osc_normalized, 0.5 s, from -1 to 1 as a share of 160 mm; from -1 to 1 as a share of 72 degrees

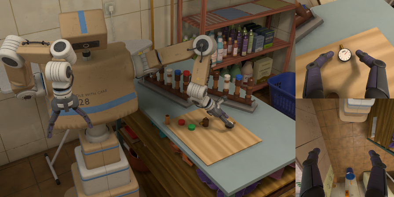R 383 -143 1117, 0 0 -100, 0 100 0, 126, tips 0 -74 146, 0 74 147. L 249 630 845, 14 69 -71, 98 -20 0, 58, tips 0 37 146, 0 -37 146. Base. Camera 1363 -180 1826, -80 28 -53, 35 94 -4

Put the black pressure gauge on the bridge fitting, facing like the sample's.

[0.002, -0.001, -0.001, 0.000, 0.000, 0.000, -1.00, 0.000, 0.000, 0.000, 0.000, 0.000, 0.000, 0.000, 0.001, -0.119, -0.001, 0.003, -0.008, 0.27, 0.000, -0.043, 0.000, 0.000, 0.038, 0.000, 0.000, 0.000, 0.000]
